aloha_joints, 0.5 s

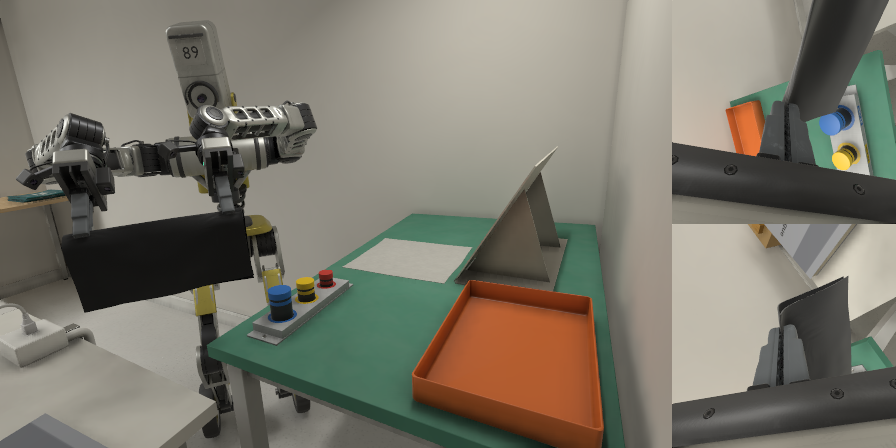R joints 94 34 -81 69 -114 63 -57, 696 -212 235, 70 7 -71, -70 -7 -71, 3. L joints 106 2 -102 56 -111 68 -23, 674 6 237, 71 7 -71, -70 -7 -71, 2. Torso joints 349. Base. Camera 1349 12 366, -93 26 -25, 29 96 -7
[1.847, 0.028, -1.781, 0.978, -1.938, 1.179, -0.403, 0.02, 1.648, 0.590, -1.422, 1.198, -1.985, 1.092, -0.996, 0.02, 0.349, 0.000, 0.000, 0.000]

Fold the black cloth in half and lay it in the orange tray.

[1.849, 0.034, -1.781, 0.988, -1.939, 1.180, -0.400, 0.02, 1.649, 0.590, -1.423, 1.202, -1.987, 1.094, -0.992, 0.05, 0.349, 0.147, 0.018, 0.250]
